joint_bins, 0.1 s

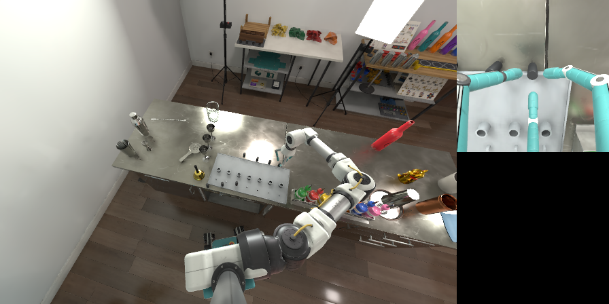R joints 70 70 -88 79 -94 73 -25, 504 -466 73, 0 0 -100, -82 -57 0, 35, tips 0 -24 199, 21 12 199, -21 12 199. Torso joints 540. Base. Camera 40 -24 1148, 49 -8 -87, -17 -98 -1

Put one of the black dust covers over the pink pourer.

126 126 126 126 128 124 127 52 128 128 128 128 128 128 128 128 128 128 128 128 128
